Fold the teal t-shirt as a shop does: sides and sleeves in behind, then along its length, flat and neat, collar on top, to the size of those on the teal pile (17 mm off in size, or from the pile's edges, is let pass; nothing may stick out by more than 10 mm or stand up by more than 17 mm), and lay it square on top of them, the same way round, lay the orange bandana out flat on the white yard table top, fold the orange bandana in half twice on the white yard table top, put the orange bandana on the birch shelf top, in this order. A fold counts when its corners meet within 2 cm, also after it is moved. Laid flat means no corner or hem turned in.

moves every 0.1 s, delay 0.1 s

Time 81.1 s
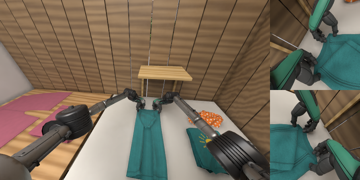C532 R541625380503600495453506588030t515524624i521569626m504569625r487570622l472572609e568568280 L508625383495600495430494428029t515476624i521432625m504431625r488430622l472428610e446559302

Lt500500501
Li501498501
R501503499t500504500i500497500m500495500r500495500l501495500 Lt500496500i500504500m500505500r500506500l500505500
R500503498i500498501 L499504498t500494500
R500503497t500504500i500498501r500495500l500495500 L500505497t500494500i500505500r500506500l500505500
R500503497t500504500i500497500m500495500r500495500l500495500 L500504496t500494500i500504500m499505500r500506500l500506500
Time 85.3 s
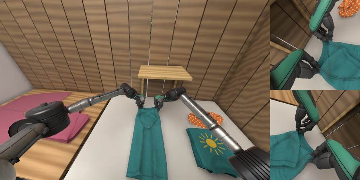C532 R539608369499600500453499588000t515542624i522552626m504550626r487547622l472549610e582574271 L507608372500600500430500428000t516460625i523449626m509448627r488453621l472451610e426554300

R499480485504500502500 L497481486503500497500e480493496
R498477482504500502500 L497478483503500497500e478491495
R498477481504500502500 L496477481503500496500
R498477481504500502500 L496477481503500496500
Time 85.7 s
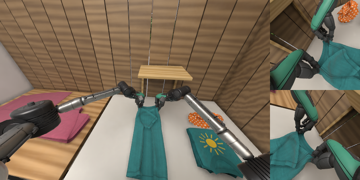C532 R538600363497600506453494588000t515542624i522552626m504550626r487547622l472549610e587575267 L506601367504600504430506428000t516460625i523449626m509448627r488453621l472451610e419552299

R498478480504500503500 L496478480503500497500
R497479479504500503500 L497479479503500497500
R497479478504500503500 L496480479503500497500
R498480477504500502500 L496481478503500496500
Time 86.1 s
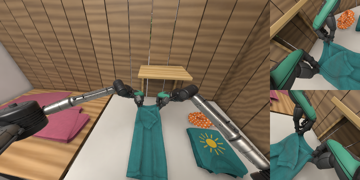C532 R537592355494599512454486588000t515542624i522552626m504549626r487547622l472549610e592577262 L505592359509599510431513429000t516460625i523449626m509448627r488453621l472451610e411550295

R498481476504500502500 L496480477503500496500
R498483478503500502500 L496482478503500497500
R498486482502500502500 L497486482502500498500
R499490487502500502500 L498490487501500498500
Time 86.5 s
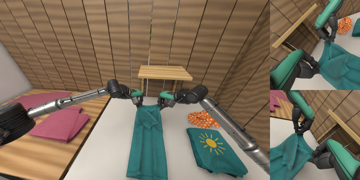C532 R536584346491598517454480587000t515542624i522551626m504549626r487547622l472549610e597578256 L503584350513598514432519429000t516460625i523449626m509448627r488453621l472451610e404549291

R499495493 L499495494
L500499498
hold
hold
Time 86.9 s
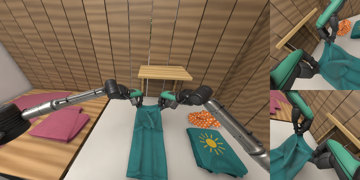C532 R536582344490598519454478586000t515542624i522551626m504549626r487547622l472549610e598578254 L503583348514598515432521430000t516460625i523449626m509448627r488453621l472451610e401548290

hold
hold
hold
hold
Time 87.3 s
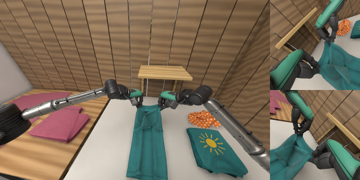C532 R536582344490598519454479586000t515542624i522551626m504549626r487547622l472549610e598578254 L503583348514598515432521430000t516460625i523449626m509448627r488453621l472451610e401548290

hold
hold
hold
hold
hold
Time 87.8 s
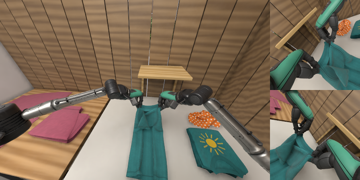C532 R536582344490598519454479586000t515542624i522551626m504549626r487547622l472549610e598578254 L503583348514598515432521430000t516460625i523449626m509448627r488453621l472451610e401548290

hold
hold
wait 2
B493499500
B479498500
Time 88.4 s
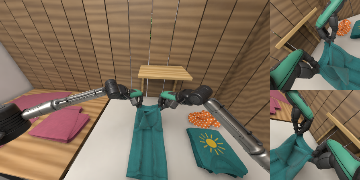C532 R536583344490598519454479586000t515542624i522551626m504549626r487547622l472549610e598578254 L503583348514598515432521430000t516460625i523449626m509448627r488453621l472451610e401548290

B462496500
B450495500
B446494500
L500497496501500500500 B451494501
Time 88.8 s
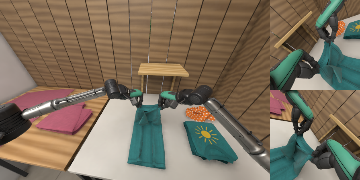C532 R536583344490598518454479586000t515542624i522551626m504549626r487547622l472549610e598578257 L503583348514598514432520430000t516460625i523449626m509448627r488453621l472451610e402548292

B463495501
B481498500
hold
hold
